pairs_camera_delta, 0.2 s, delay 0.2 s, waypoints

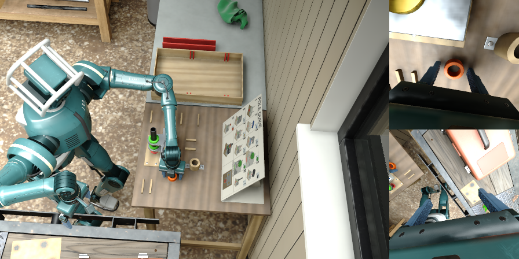R -397 276 1541, -4 54 84, -39 77 -51, 110. L -101 212 2064, -4 53 84, 99 15 -5, 64. Base. Camera 1871, 4 -54 -84

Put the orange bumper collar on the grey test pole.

R: position x=+0 y=+0 z=+0 | L: position x=+0 y=+0 z=+0 rotation rx=-0.5 ry=+0.2 rz=-0.1 grip=-33 | base forward=+0 left=+0 turn_left=+0.0
